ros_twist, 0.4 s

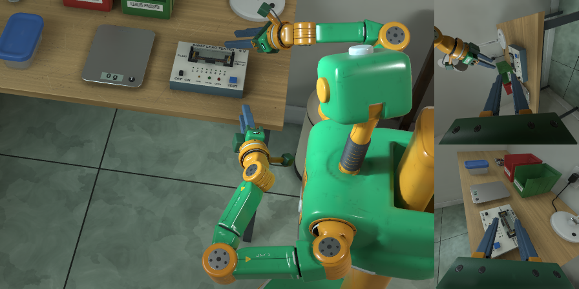R 338 -426 172, 74 -36 -57, -43 -90 1, 36. L 283 -198 157, 22 -93 -28, 12 31 -94, 19. Camera 259 811 1434, 5 -58 -81, -99 -14 4

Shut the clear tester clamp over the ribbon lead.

finished: true
